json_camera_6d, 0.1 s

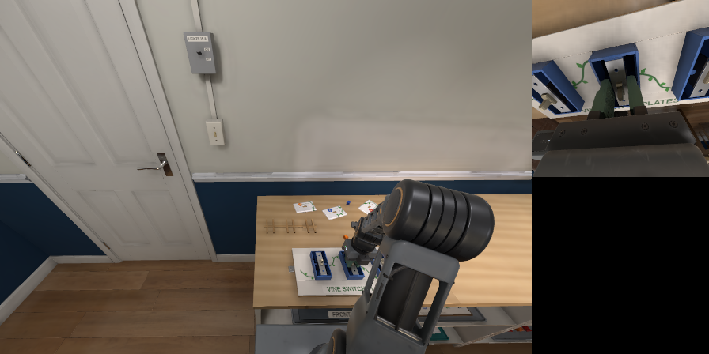R 334 324 684, 0 80 60, 100 0 0, 23. Base. Camera 730, 0 -80 -60
{"arm": {"position": [0.334, 0.324, 0.684], "rotation": [0.002, -0.598, 0.801, 1.000, 0.005, 0.001], "gripper": 0.023}, "base": [0.000, 0.000, 0.000]}

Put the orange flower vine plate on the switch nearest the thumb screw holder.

{"arm": {"position": [0.334, 0.312, 0.675], "rotation": [0.002, -0.598, 0.801, 1.000, 0.005, 0.002], "gripper": 0.063}, "base": [0.000, 0.000, 0.000]}
